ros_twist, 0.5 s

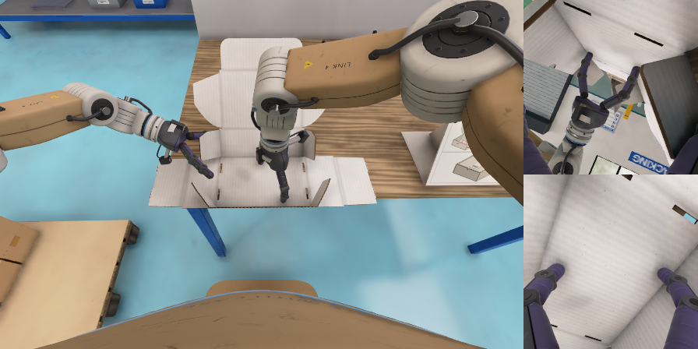R 409 -23 18, 1 1 -100, -89 -45 -1, 111, tips 0 -63 146, 0 64 147. L 440 101 78, -17 -91 -38, 90 1 -43, 126, tips 0 102 126, 0 -101 130. Base. Head 0 57. Camera 92 2 536, 54 0 -84, 0 -100 0

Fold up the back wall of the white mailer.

right_twist: {linear: {x: 0.000, y: 0.000, z: 0.001}, angular: {x: 0.00, y: 0.00, z: 0.00}}
right_gripper: {position: 0.093}
right_thumb: {thumb_x: 0.000, thumb_y: -0.001, thumb_z: -0.001}
right_index: {index_x: 0.000, index_y: 0.000, index_z: -0.002}
left_twist: {linear: {x: -0.052, y: 0.026, z: -0.004}, angular: {x: -0.10, y: -0.33, z: -0.29}}
left_gripper: {position: 0.126}
left_thumb: {thumb_x: 0.000, thumb_y: -0.002, thumb_z: 0.000}
left_index: {index_x: 0.000, index_y: 0.000, index_z: 0.000}
cmd_vel: {linear: {x: 0.000, y: 0.000}, angular: {z: 0.000}}
head: {pan: 0.00, tilt: 0.00}
